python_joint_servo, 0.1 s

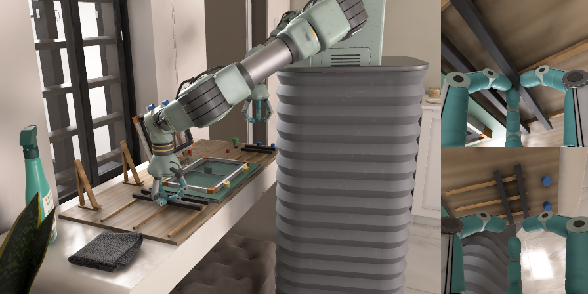R joints 89 75 -124 134 -138 77 10, 295 -350 137, 0 0 -100, -84 -55 0, 24, tips 0 -20 133, 17 10 133, -17 10 132. L joints 59 33 -88 84 90 -87 -25, 493 189 22, 0 0 -100, 25 97 0, 11, tips 0 16 132, 9 -8 131, -9 -8 130. Torso joints 495. Base. Camera 114 1224 504, 20 -94 -28, -98 -20 -3
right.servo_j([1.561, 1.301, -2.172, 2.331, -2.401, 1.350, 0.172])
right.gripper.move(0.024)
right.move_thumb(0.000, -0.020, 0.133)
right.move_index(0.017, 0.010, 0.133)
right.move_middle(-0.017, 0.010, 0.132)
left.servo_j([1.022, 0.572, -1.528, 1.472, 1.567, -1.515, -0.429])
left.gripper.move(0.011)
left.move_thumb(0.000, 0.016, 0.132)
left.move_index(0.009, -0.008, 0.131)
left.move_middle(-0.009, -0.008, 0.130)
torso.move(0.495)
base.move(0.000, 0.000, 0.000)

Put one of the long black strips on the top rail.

right.move_index(0.018, 0.010, 0.133)
right.move_middle(-0.017, 0.009, 0.132)
left.servo_j([1.023, 0.574, -1.528, 1.475, 1.568, -1.516, -0.428])
left.gripper.move(0.000)
left.move_thumb(0.000, 0.008, 0.127)
left.move_index(0.001, 0.000, 0.125)
left.move_middle(-0.002, 0.000, 0.125)
